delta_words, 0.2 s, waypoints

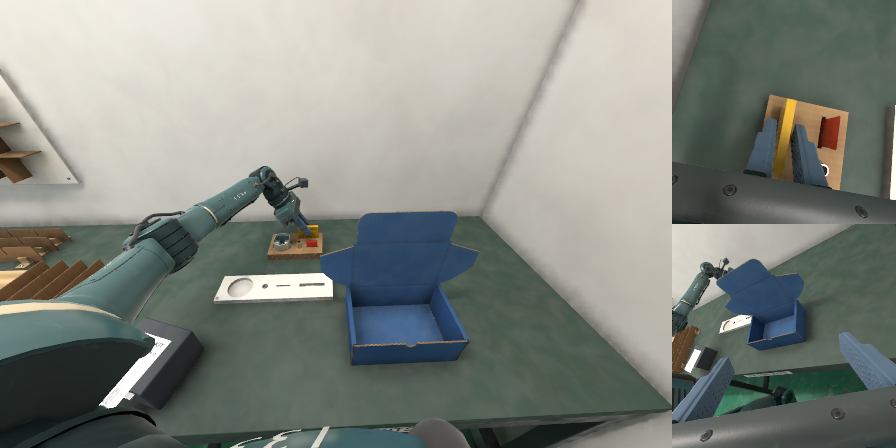R 385 168 28, -42 52 75, 90 37 25, 110. L -92 438 587, 54 84 3, 5 0 -100, 17. Base. Head 22 36. Camera 497, 0 58 81, 100 0 0

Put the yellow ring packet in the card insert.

L up 2 open 40 B500500500
